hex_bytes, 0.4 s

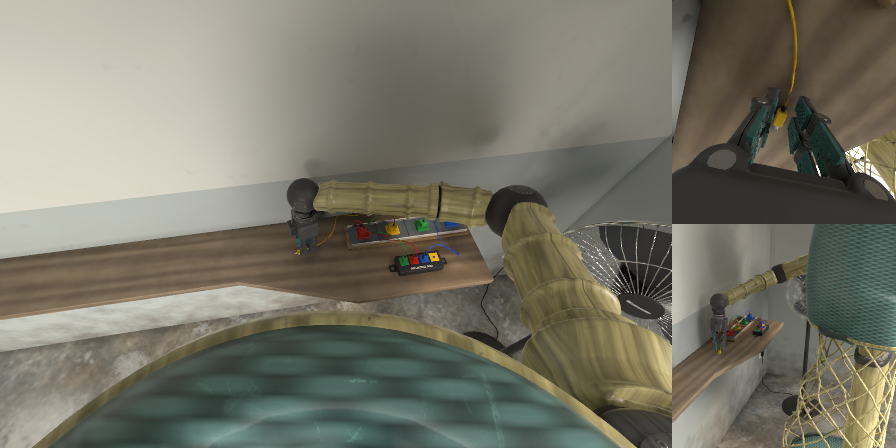R -95 813 499, -6 100 -3, 43 0 -91, 24. Head 1 55. Camera 847, 0 81 58, 100 0 0

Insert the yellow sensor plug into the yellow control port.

80E7FE8B08027FF809C92800800
